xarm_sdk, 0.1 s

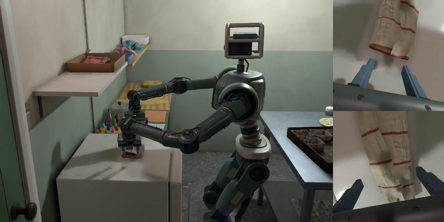R 580 26 83, -1 5 -100, 99 16 -1, 108. L 562 219 60, 7 -49 -87, -99 -15 0, 56. Base. Camera 203 1672 773, 12 -94 -32, -99 -12 0
right.set_servo_cartesian([579.5, 26.4, 83.0, -179.7, -3.1, 99.3])
right.set_gripper_position(836)
left.set_servo_cartesian([561.5, 219.0, 60.0, 179.8, -29.7, -81.1])
left.set_gripper_position(432)
base.move(0.0, 0.0, 0.0)

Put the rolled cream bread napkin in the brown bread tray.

right.set_servo_cartesian([575.9, 43.0, 79.0, -179.8, -0.8, 99.3])
